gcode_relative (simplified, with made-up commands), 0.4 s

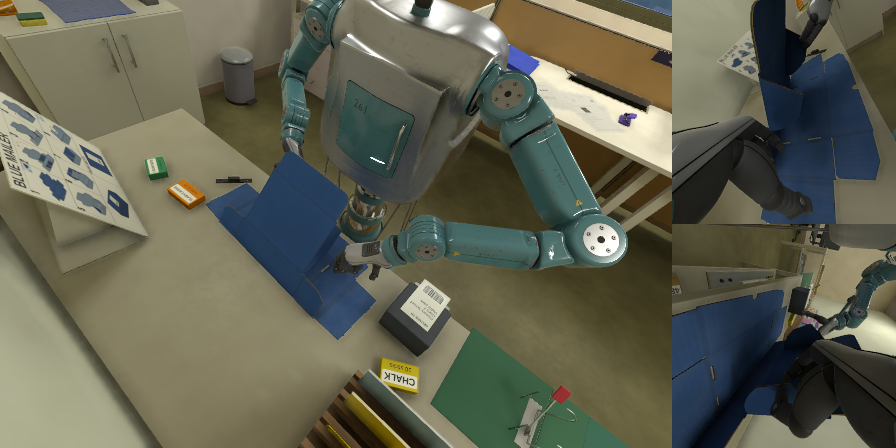R 339 -123 114, 87 -2 -49, 2 100 1, 0, tips 17 37 106, 19 51 108, 7 45 63. L 368 187 85, 0 0 -100, -56 83 0, 50, tips 15 -2 125, 15 -91 126, 6 -44 74. Base. Camera 748 331 728, -55 -33 -77, -65 75 15

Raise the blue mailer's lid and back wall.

T1 G91 G1 X-19.8 Y0.8 Z-36.8
T2 G91 G1 X46.0 Y-34.4 Z17.1 A0.0 B-0.4 C-15.0 S45.8
T2 M100 (thumb) 0.0 -4.3 0.0
T2 M100 (index) 0.1 3.5 -0.2
